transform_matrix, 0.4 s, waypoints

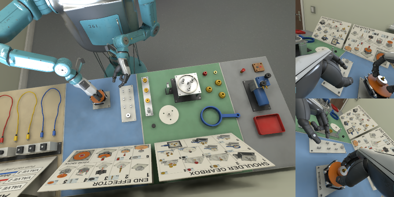R 451 -107 915, 0 -2 -100, 79 61 -1, 34, tips 15 22 125, 24 71 125, 6 71 125. L 408 18 921, 51 -64 -57, -78 -62 0, 18, tips 15 -24 124, 15 -71 126, 6 -44 74. Base. Camera 817 157 1734, -33 1 -94, 17 98 -5
right matrix: -0.612 0.791 -0.002 0.451 0.791 0.612 -0.015 -0.107 -0.011 -0.011 -1.000 0.915; gripper: 0.034; thumb: 0.015 0.022 0.125; index: 0.024 0.071 0.125; middle: 0.006 0.071 0.125
left matrix: 0.356 -0.783 0.511 0.408 -0.451 -0.622 -0.640 0.018 0.819 -0.003 -0.574 0.921; gripper: 0.018; thumb: 0.015 -0.024 0.124; index: 0.015 -0.071 0.126; middle: 0.006 -0.044 0.074
base: 0.000 0.000 0.000

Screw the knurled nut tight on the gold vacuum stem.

right matrix: -0.927 0.374 0.000 0.453 0.374 0.927 -0.004 -0.107 -0.001 -0.004 -1.000 0.916; gripper: 0.033; thumb: 0.016 0.022 0.125
left matrix: 0.356 -0.784 0.509 0.408 -0.452 -0.621 -0.640 0.018 0.818 -0.002 -0.575 0.921; gripper: 0.019; middle: 0.006 -0.044 0.073
